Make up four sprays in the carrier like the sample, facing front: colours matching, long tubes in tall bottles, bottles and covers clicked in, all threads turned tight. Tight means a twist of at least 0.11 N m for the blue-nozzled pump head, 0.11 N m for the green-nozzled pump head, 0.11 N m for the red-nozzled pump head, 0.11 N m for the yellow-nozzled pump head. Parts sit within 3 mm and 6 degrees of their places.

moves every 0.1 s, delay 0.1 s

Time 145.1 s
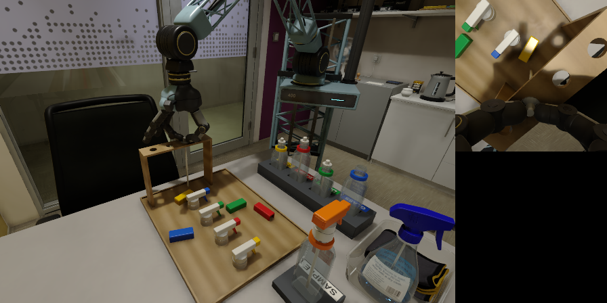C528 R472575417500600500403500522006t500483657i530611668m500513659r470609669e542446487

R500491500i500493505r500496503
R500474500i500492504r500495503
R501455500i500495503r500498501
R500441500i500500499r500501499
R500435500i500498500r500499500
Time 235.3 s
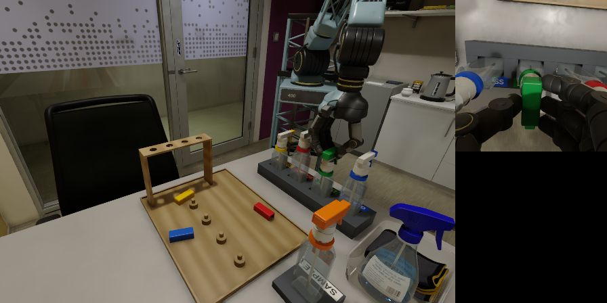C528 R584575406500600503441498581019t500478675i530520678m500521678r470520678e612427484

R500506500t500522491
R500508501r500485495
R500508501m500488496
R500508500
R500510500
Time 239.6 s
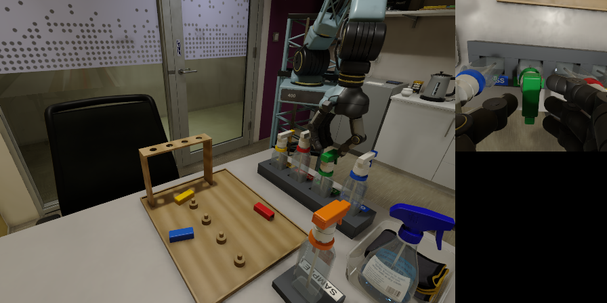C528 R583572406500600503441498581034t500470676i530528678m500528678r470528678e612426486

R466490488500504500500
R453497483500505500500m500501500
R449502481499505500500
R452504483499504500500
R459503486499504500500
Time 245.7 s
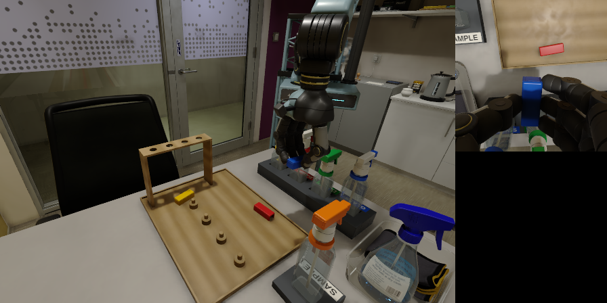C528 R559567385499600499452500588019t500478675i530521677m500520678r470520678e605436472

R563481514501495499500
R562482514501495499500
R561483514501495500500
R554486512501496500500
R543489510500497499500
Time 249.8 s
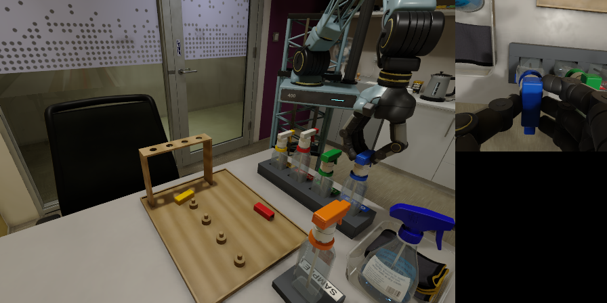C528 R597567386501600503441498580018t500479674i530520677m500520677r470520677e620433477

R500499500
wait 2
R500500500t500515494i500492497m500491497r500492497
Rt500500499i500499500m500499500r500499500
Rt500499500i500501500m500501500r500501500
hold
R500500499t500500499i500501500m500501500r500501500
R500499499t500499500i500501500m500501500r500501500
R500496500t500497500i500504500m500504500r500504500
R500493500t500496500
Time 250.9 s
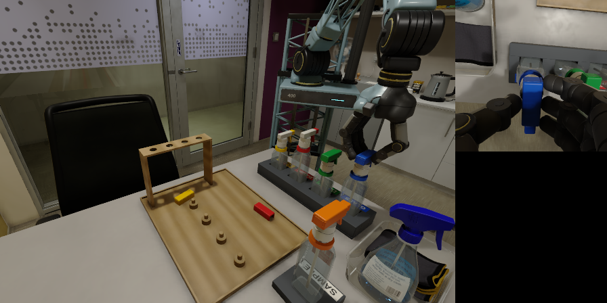C528 R597567386501600503441498580023t500476674i530523677m500523678r470523678e620432477

R499489500t500498500
R499487500t500498501m500502500r500502500
R500491500t500498501i500501501
Rt500497501m500501500r500501500
R500500500i500501501m500501500
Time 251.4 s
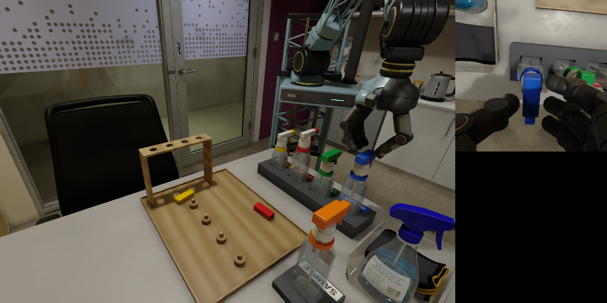C528 R597562386501600503441498580031t500473675i530526678m500527678r470527678e620431479

hold
hold
hold
R492491500500495500500t500496500i500503500m500503500r500504500
R483483501499487500500
R468484502498477499500i500503500r500503500
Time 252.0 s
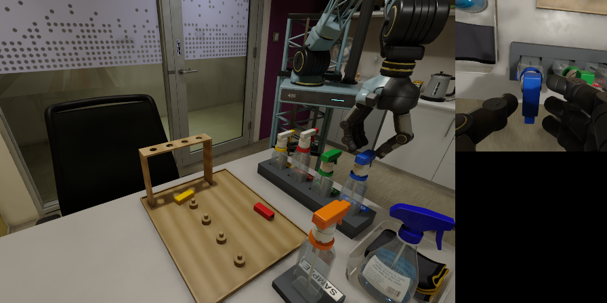C528 R595560386501600503436498577035t500470676i530528678m500528678r470528678e618430481

R458492503498469498500
R452499503498465498500
R452503503498464498500
R454506503498465497500
R454511502499465497500
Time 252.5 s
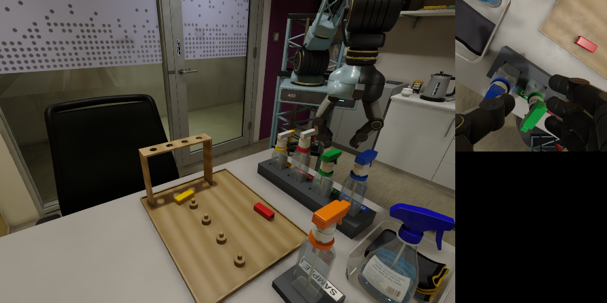C528 R573557387503600500404503529039t500467676i530530678m500530678r470530678e600429481

R453515502499465498500
R452522502499465498500
R452528502500464497500
R454536502500465497500
R460545502500470498500
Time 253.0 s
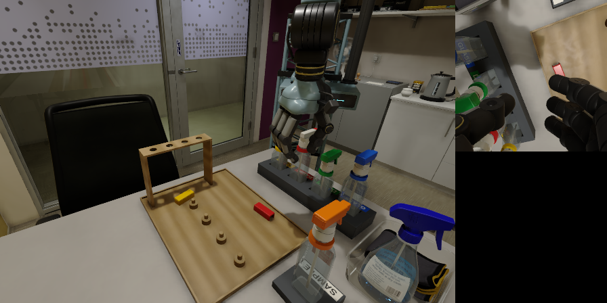C528 R548568388507600504406508466039t500467676i530530678m500530678r470530678e580438473

R469553502500476498500
R478558501500483499500
R486557500500490500500
R494549500499495500500
R497536501
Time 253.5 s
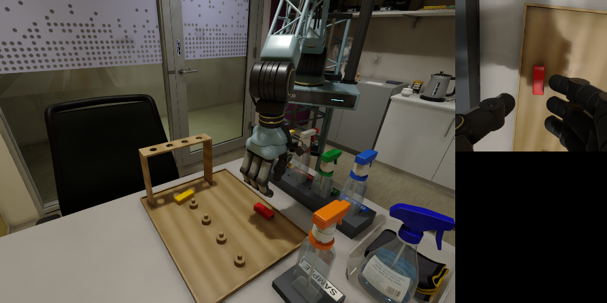C528 R535597388508599508424511436039t500467676i530530678m500530678r470530678e567455462

R499518501
R500504500
hold
hold
hold
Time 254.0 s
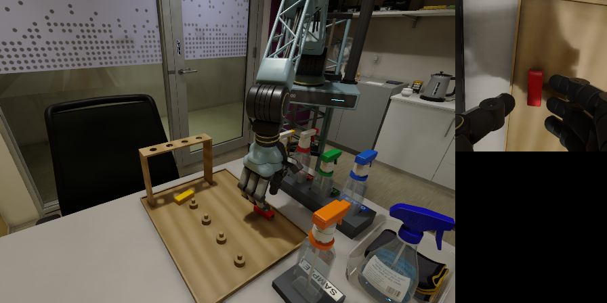C528 R534604388508599507424511436039t500467676i530530678m500530678r470530678e566457461

R501516499
R500531499
R500534499
R500522500
R500510501
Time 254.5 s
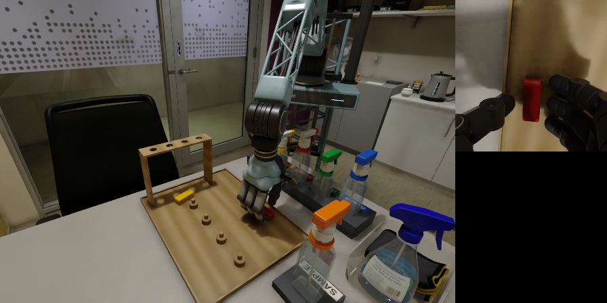C528 R534615388508599507424511436039t500467676i530530678m500530678r470530678e564464456

hold
hold
Rt500501500i500498500m500498500r500498500
Rt500505500i500494500m500495500r500495500
Rt500508500i500491500m500492500r500492500
Rt500511500i500489500m500489500r500489500
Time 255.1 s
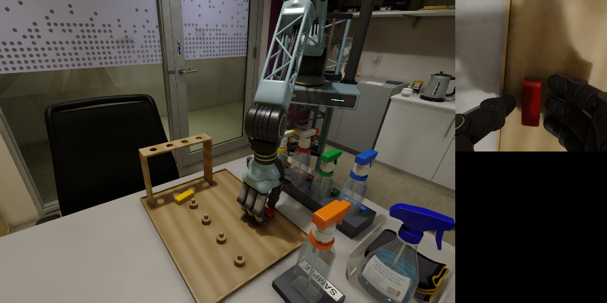C528 R534616388508599507424510436032t500470676i530526678m500526678r470526678e564464456

Rt500510500i500495500m500495500r500495500
Rt500504500i500495500m500495500r500495500
Rt500502499i500498499m500499499r500498499
Rt500508497i500494498m500495498r500495498
Rt500515494i500491497m500492497r500492497
Rt500517493i500491497m500491497r500491497
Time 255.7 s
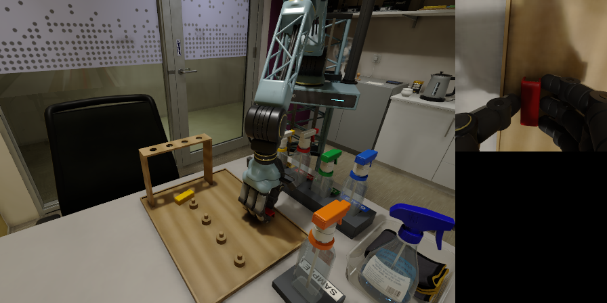C528 R534616388508599507424510436021t500476676i530520678m500520678r470520678e564464456

Ri500490496
Rr500491497
hold
Ri500490497
hold
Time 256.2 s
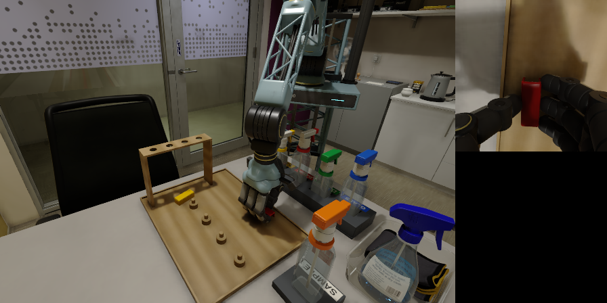C528 R534616388508599507424510436019t500477675i530519678m500520678r470520678e564464456

R500497500500499500500
R501482500
R502464501500498500500
R505449504500494500500
R509444507500489500500
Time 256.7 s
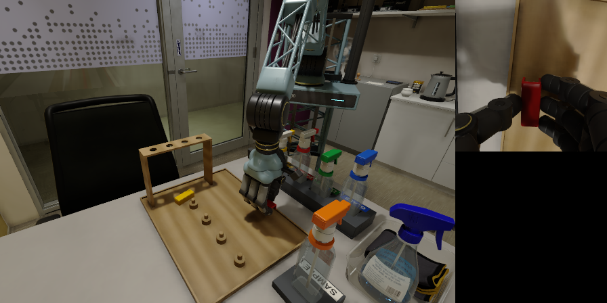C528 R535603389508599507427510433019t500478675i530520678m500520678r470520678e566456461

R515443511500483500500
R522446517501476500500
R528451522501469500500
R533456525501463500500
R537461528501458500500
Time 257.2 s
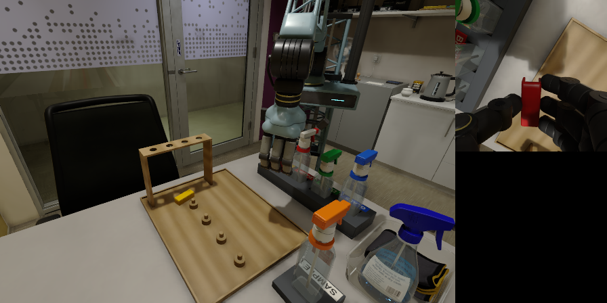C528 R547576398503600509466509407019t500478675i530520678m500520678r470520678e574436478

R540466530501455500500
R541468532501453499500
R540469532501454499500
R534473527501461500500
R526480521501470500500
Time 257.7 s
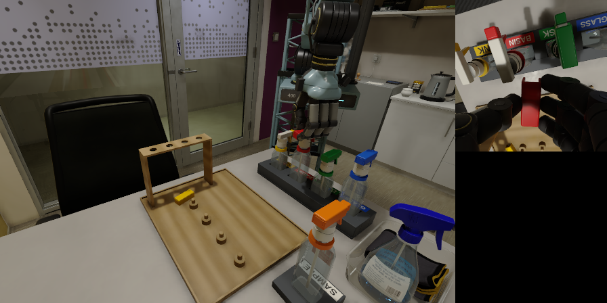C528 R567559414495600508543510410019t500478675i530520678m500520678r470520678e584420499

R515489512501482499500
hold
hold
R500501499
R500500501
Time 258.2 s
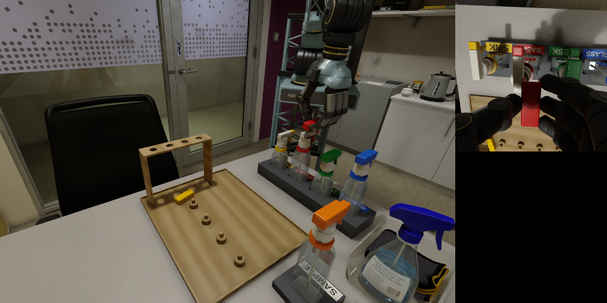C528 R570557417494599508557510418019t500478675i530520678m500520678r470520678e585418504

R499503509496500498500
R497507518492500495500
R496508524489500493500
R497509522489500493500
R498509514489500493500
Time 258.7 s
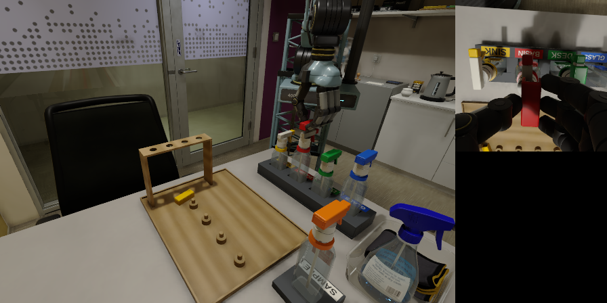C528 R569560425503600495557494418019t500478675i530520678m500520678r470520678e584414514

R497508508490500493500
R497507503493500495500
R499506501
R502503497
R503501496501500501500
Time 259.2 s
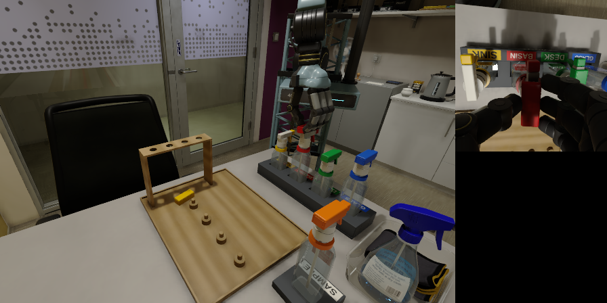C528 R569563427510598485556482419019t500478675i530520678m500520678r470520678e581413517

R503500495506500504500
R504501495511500507500
R504502495514500509500
R503502496513500509500
R502502498508500506500
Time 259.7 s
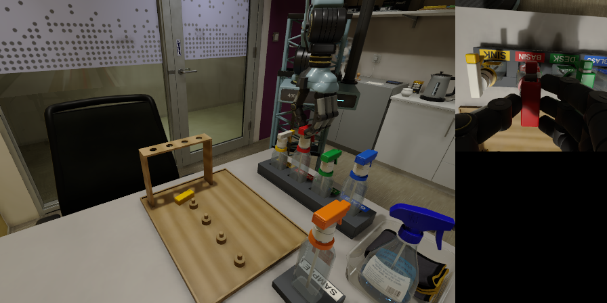C528 R570564425498600502557503418019t500477675i530519678m500520678r470520678e585416508

R501502500
R500501501501500501500
R500501501
hold
hold
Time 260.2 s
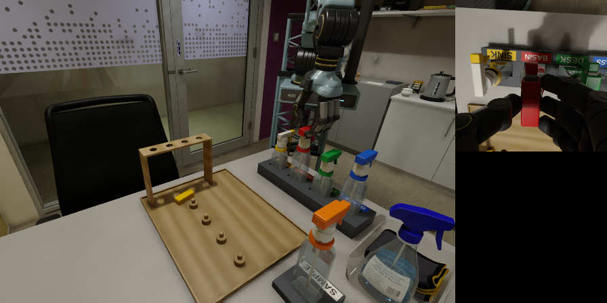C528 R570565425495600505557507418019t500477675i530519678m500520678r470520678e585417506

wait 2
R500503501t500523491i500485494m500487496r500486495
R500506501t500528487i500482492m500484494r500483493
R500509500
R500511500t500528487i500482493m500484494r500482494
R500511500r500483494
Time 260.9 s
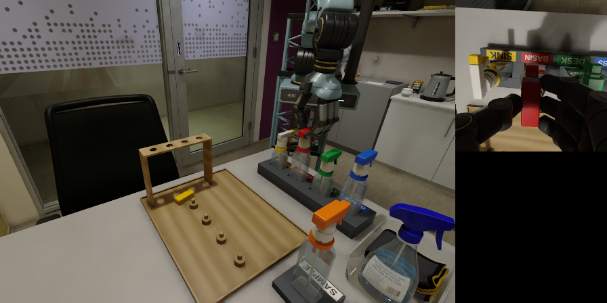C528 R571567425495600505557507418018t500478675i530519678m500519677r470520677e585418504

R500513501t500529486i500484494
R500514501
R500513501
R500509501
R500504501
R500502501
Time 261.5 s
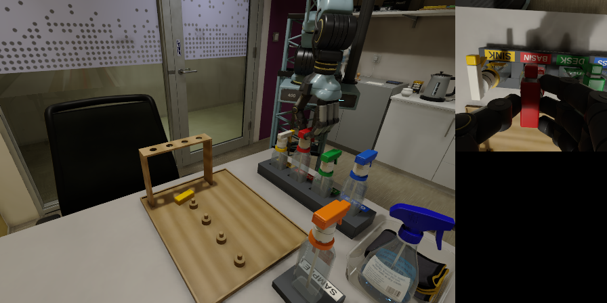C528 R571567425495600505557506418018t500478674i530518677m500519677r470519677e585418505

R500500501
hold
R500500500
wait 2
R500499501t500515494i500492497m500492497r500492497
Rt500501500i500499500m500499500r500499500
Rt500499500i500501500m500501500r500501500
R500499500
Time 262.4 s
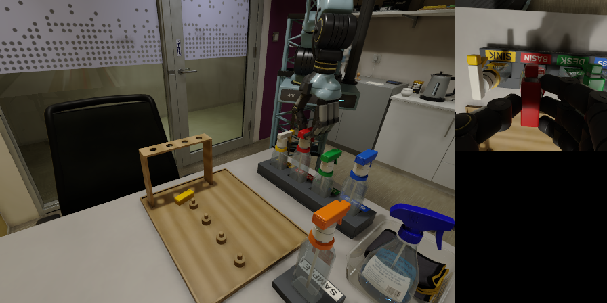C528 R571567425496600505557507418020t500476675i530520678m500520677r470521678e585417505

Rt500500499i500501500m500501500r500501500
Rt500500499
R500496500t500497500i500504500m500504500r500504500
R500493500t500497500
R500489500t500497500
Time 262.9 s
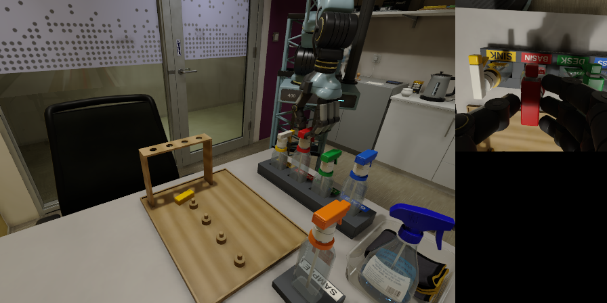C528 R571565425495600505557507418027t500473675i530523678m500524678r470524678e585417506

R500487500i500504500m500503500r500503500
R500490500t500499501
Rt500499501m500502500
Rt500499501
Ri500501500
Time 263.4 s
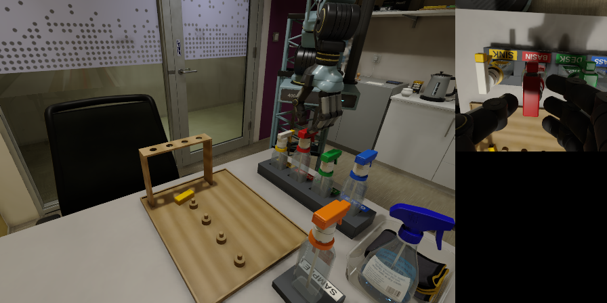C528 R571562425495600505557507418032t500471676i530527678m500527678r470527678e586416508

Rt500499500i500501500m500501500r500501500
Rt500491503i500514503m500510503r500514503
Rt500470507i500545504m500530506r500545504
Rt500450504i500578491m500550503r500577491
Rt500446498i500575483m500553497r500575483
Ri500550480m500538494r500551481
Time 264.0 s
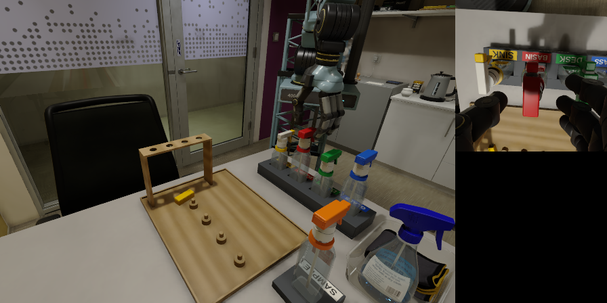C528 R571562425495600505557507418100t500439683i530582680m500562684r470581680e586416508

Rt500477494i500521488r500523487
Rt500489496i500515489m500507498r500512491
Rr500505495
R498501500t500499499m500498500r500508493
R491504498499504501500t500504499m500494500
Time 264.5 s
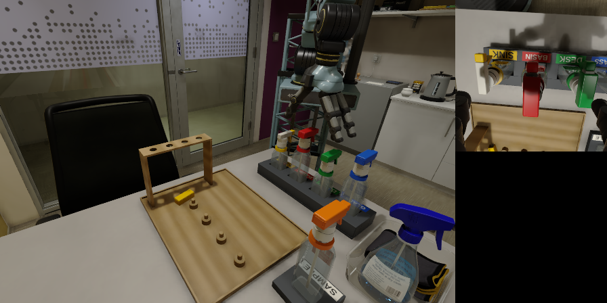C528 R571562425495600505557507418152t500409676i530623659m500591678r470619662e586416508

R482508496498507502500t500507500m500491500
R475512494497510502500t500509500m500490500
R470514493497512503500t500510500m500489500
R467515492497513504500t500509500m500489500
R466515491497513504500t500508500m500489500
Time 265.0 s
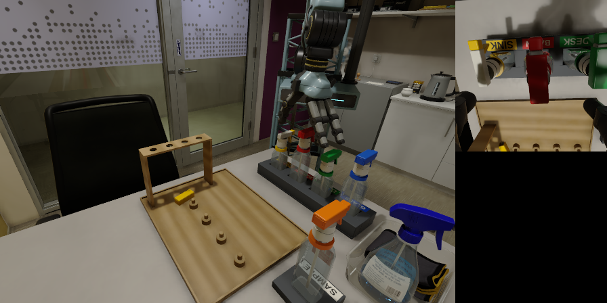C528 R559567422492600503543506410133t500420677i530624657m500576678r470621660e582419502

R466515491497514504500t500506500m500489500
R466516492498514505500t500506499m500489500r500503497e489511483
R466516491498513505500t500507499m500489500e490511482
R465516492498513505500t500508499m500489500
R466515491498513505500t500508500m500489500
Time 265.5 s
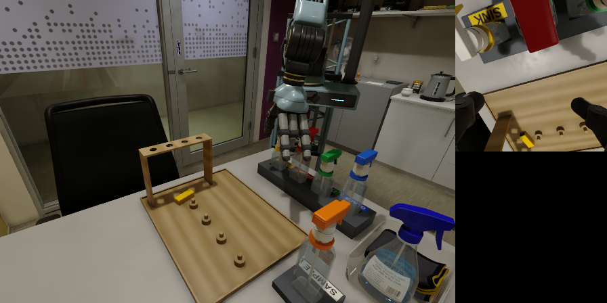C528 R541575417486599501519504402107t500430676i530624657m500560678r470621660e577425492

R467515491498514505500t500509500m500495500
R466515491498514505500t500509500m500495500
R466516492499513505500t500509500m500497500
R467516491499513505500t500509500
R467516491499514506500t500498500
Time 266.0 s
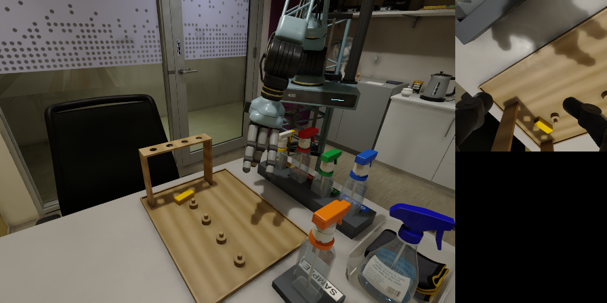C528 R523584412479598504493502400087t500441676i530624657m500551678r470621661e574434481

R466515491499514506500t500506500i500498502m500486498r500502498
R466516491500513505500t500499500i500501499m500499500r500504496
R466516491500513505500t500503500
R467516490500514506500t500504500i500501499
R467515490500514506500i500502498r500503497
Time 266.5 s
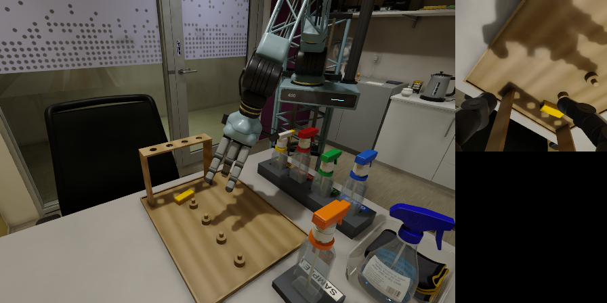C528 R504592408472595510468500405080t500444676i530623658m500547678r470620661e571446468

R466516491501513505500t500504500
R465516491501513505500
R466516491501513505500r500503497
R468515491501513505500r500506494
R470514492501512504500
